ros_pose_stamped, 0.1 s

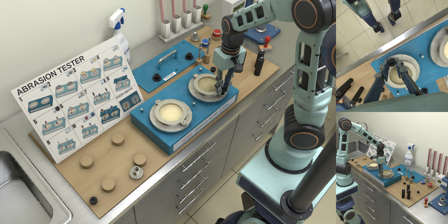R 366 -78 144, -1 0 -100, 25 97 0, 22. Base. Camera -91 670 1002, 46 -46 -76, -70 -72 1
pose: {position: {x: 0.3663, y: -0.0783, z: 0.1439}, orientation: {x: -0.127, y: -0.992, z: -0.001, w: 0.003}}
gripper: {position: 0.0222}
base: {forward: 0.0000, left: 0.0000, turn_left: 0.000}

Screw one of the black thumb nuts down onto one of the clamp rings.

pose: {position: {x: 0.3663, y: -0.0783, z: 0.1409}, orientation: {x: -0.131, y: -0.991, z: 0.002, w: 0.005}}
gripper: {position: 0.0000}
base: {forward: 0.0000, left: -0.0002, turn_left: 0.000}
